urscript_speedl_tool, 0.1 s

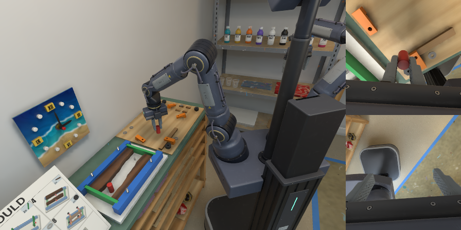R 629 456 1048, 0 100 0, 98 0 20, 110. L -124 624 823, 1 100 0, 92 -1 39, 20. Base. Camera 1591, -4 56 83, 100 7 0

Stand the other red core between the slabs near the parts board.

speedl(in_tool([0.000, 0.000, 0.000, 0.00, 0.00, 0.00]), a=5) # right
rq_move(0) # right
speedl(in_tool([-0.103, -0.214, -0.006, 0.02, 0.02, -0.31]), a=5) # left
rq_move(254) # left
set_base([0.000, 0.000, 0.00])
